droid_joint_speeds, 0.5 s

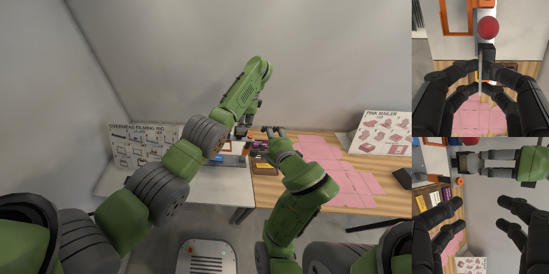R joints -1 -16 31 148 133 128 133, 457 -198 1249, 87 -1 -50, 50 2 87, 45, tips 18 -31 147, 18 31 147, -18 31 147, -18 -30 147. L joints -32 67 18 22 128 138 -21, 609 -140 1173, -1 0 -100, 100 -2 -1, 0, tips 18 6 146, 18 -7 146, -18 -7 146, -18 7 146. Torso joints 825. Base. Camera 110 3 1666, 63 4 -77, 7 -100 0

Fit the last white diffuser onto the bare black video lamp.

[0.00, 0.00, 0.00, 0.00, 0.00, 0.00, 0.00, 0.64, 0.000, 0.000, 0.000, 0.000, 0.000, 0.000, 0.000, 0.000, 0.000, 0.000, 0.000, 0.000, 0.00, -0.09, -0.05, 0.09, 0.07, -0.09, 0.07, 1.00, 0.000, 0.000, 0.000, 0.000, 0.000, 0.000, 0.000, 0.000, 0.000, 0.000, 0.000, 0.000, 0.000, 0.000, 0.000, 0.000]
